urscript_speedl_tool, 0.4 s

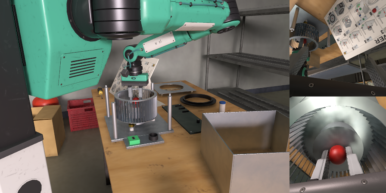R -48 320 949, 0 100 0, -98 0 20, 31. L -251 55 1280, 56 79 -23, 56 -16 81, 110. Base. Camera 439, -1 30 95, 100 3 0

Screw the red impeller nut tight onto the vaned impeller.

speedl(in_tool([0.000, 0.000, 0.000, 0.00, -0.02, 2.04]), a=5) # right
rq_move(201) # right
speedl(in_tool([0.000, 0.000, 0.000, 0.00, 0.00, 0.00]), a=5) # left
rq_move(0) # left
set_base([0.000, 0.000, 0.000])
